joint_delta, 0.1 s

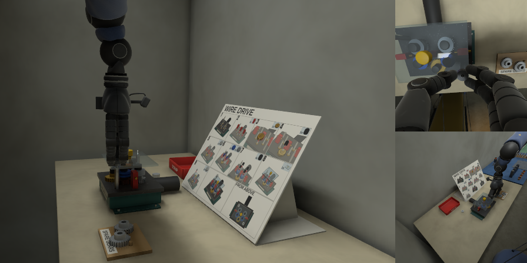R joints 127 42 -120 139 -68 15 -78, 521 -197 136, 0 0 -100, -17 -98 0, 14, tips 0 -19 176, 15 18 177, -15 18 177. Torso joints 605. Camera 341 -1029 323, 44 89 -14, 90 -44 3

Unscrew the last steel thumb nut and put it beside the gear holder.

R504500496502503500256486t500511496i500492497m500492497
